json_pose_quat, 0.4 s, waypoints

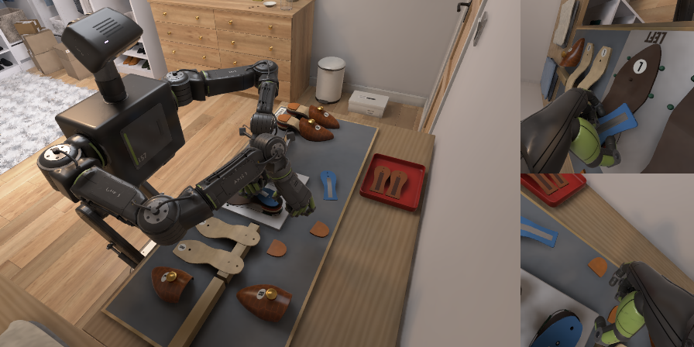R 541 50 98, -25 0 -97, 97 0 -25, 37, tips 15 11 113, 15 83 114, 6 44 74, -10 40 66, -21 39 59. L 408 98 54, 36 1 -93, 31 94 13, 23, tips 16 -20 106, 17 -72 108, 6 -43 74, -10 -40 65, -21 -39 59. Base. Camera 757 -474 775, -37 62 -69, 88 47 -5
{"right": {"position": [0.541, 0.050, 0.098], "rotation": [0.090, -0.700, -0.703, 0.086], "gripper": 0.037, "thumb": [0.015, 0.011, 0.113], "index": [0.015, 0.083, 0.114], "middle": [0.006, 0.044, 0.074], "ring": [-0.010, 0.040, 0.066], "little": [-0.021, 0.039, 0.059]}, "left": {"position": [0.408, 0.098, 0.054], "rotation": [0.182, 0.165, 0.969, 0.036], "gripper": 0.023, "thumb": [0.016, -0.020, 0.106], "index": [0.017, -0.072, 0.108], "middle": [0.006, -0.043, 0.074], "ring": [-0.010, -0.040, 0.065], "little": [-0.021, -0.039, 0.059]}, "base": [0.000, 0.000, 0.000]}

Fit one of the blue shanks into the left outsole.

{"right": {"position": [0.540, 0.050, 0.098], "thumb": [0.015, 0.012, 0.113]}, "left": {"position": [0.408, 0.099, 0.055], "gripper": 0.007, "thumb": [0.016, -0.024, 0.105], "index": [0.018, -0.067, 0.106], "middle": [0.006, -0.043, 0.069], "ring": [-0.010, -0.041, 0.061], "little": [-0.021, -0.040, 0.055]}}
